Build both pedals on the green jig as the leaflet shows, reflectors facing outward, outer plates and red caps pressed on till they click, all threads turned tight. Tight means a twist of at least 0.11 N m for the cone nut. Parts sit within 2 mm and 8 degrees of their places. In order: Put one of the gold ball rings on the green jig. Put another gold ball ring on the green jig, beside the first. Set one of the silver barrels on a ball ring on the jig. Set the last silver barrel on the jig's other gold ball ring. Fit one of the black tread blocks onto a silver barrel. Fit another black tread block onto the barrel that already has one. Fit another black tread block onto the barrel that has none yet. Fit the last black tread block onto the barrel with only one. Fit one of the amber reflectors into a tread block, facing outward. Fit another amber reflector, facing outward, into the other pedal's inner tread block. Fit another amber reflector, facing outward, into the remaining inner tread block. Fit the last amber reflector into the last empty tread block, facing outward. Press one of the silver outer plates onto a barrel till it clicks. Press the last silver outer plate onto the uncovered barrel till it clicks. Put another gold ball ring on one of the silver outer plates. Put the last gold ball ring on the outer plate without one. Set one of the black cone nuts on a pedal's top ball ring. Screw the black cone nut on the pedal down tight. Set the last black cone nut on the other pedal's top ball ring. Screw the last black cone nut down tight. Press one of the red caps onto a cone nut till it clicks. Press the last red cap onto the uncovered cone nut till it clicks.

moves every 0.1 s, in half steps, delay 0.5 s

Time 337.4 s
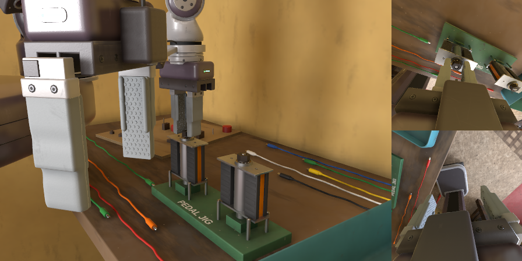C514 R484525314500600500471500404094e434421314 L498542406501600500581500441025e470421405

L497498499500408500500
L499498498500442500500
L500500500500470500475
hold
hold
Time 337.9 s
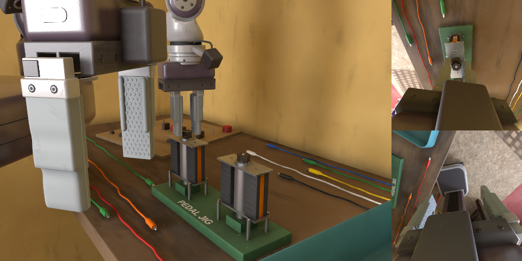C514 R484525314500600500471500404094e434421314 L498542406500600500591500542025e470421406

hold
L497498499502528499500
L497498499501572497500
L498498501500604500500
L498498501500614500500
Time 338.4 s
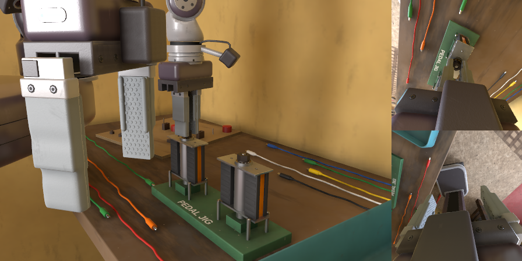C514 R484525314500600500471500404094e434421314 L498542406500600500568500574016e470421406

L498498501500614500500
L498498501500612500500
L498498501500612500500
L498498501500612500500
L498498501500614500500
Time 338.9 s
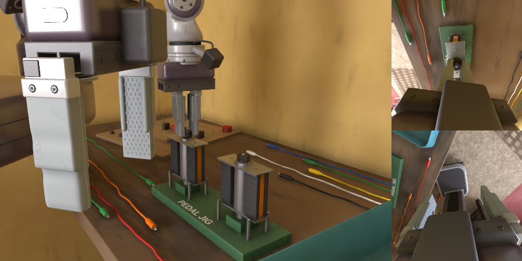C514 R484525314500600500471500404094e434421314 L498542406501600500597499523016e470421405

L498498501500614500500
L498498501500616500500
L500498500500614500500
L500500500500614500500
L499500498499614498500
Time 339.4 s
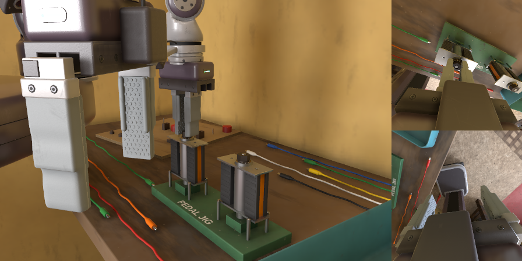C514 R484525314500600500471500404094e434421314 L498542406500600500567500425016e470421406

L499500498499614498500
L497500499502614499500
L497500499502616499500
L497500499500614500500
L497500499500612500500
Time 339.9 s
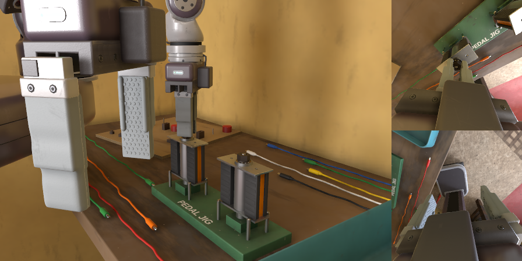C514 R484525314501600500471500404094e434421314 L498542406500600500464500407016e470421405

L497500499500612500500
L497500499500612500500
L497500499500612500500
L497500499500614500500
L497500499500616500500
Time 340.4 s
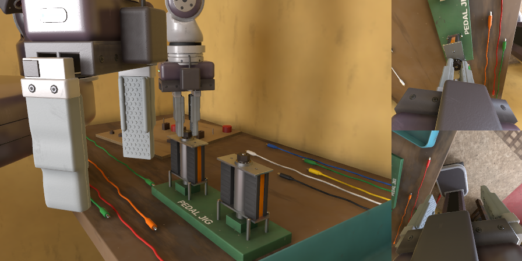C514 R484525314500600500471500404094e434421314 L498542406501600500401501490016e470421405

L497500499500588500500
L497498499499540498500
L497498499499510498500
hold
hold
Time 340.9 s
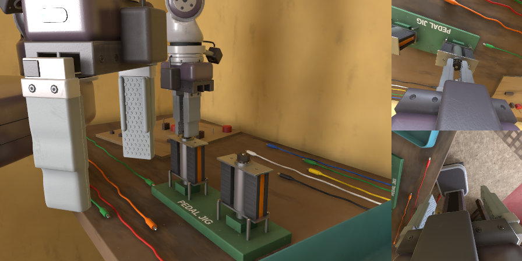C514 R484525314500600500471500404094e434421314 L498542406500600500444500583016e470421405

L497498499500500500510
L497498499500500500509
hold
hold
L500500500500474500500
L500500500500428500500
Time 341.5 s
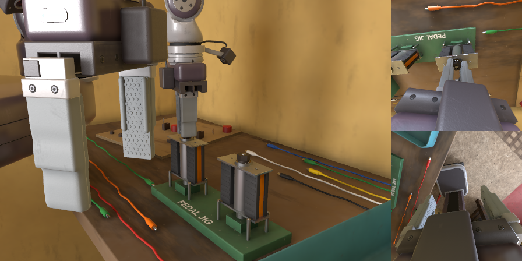C514 R484525314500600500471500404094e434421314 L498542406501600500471500596016e470421405

L500498500500398500500
L499498498500390500500
L497498499500390500500
L497500499500388500500
L500500500500388500500
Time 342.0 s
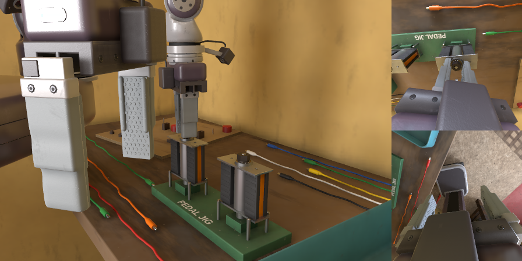C514 R484525314500600500471500404094e434421314 L498542406501600500463500593025e470421405

L500498500500388500500
L500498500500388500500
L497498499498388501500
L497500499498390501500
L498500501500388500500
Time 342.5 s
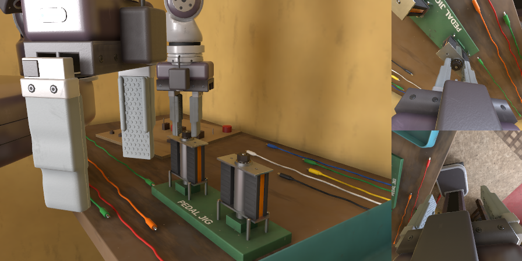C514 R484525314500600500471500404094e434421314 L498542406501600500401501517025e470421405

L500498500500390500500
L499498498500390500500
L497498499500388500500
L498498501500388500500
L500498500500388500500
